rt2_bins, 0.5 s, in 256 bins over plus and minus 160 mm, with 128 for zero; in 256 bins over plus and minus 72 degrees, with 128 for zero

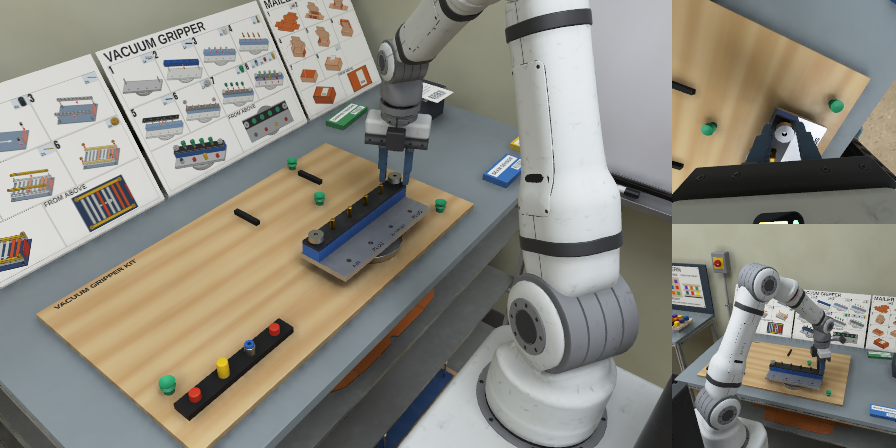R 469 -250 87, 0 0 -100, -89 -46 0, 32. Base. Camera -35 549 680, 50 -62 -60, -78 -63 1

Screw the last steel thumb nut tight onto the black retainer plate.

0 128 128 128 128 128 107 255 128 128 128
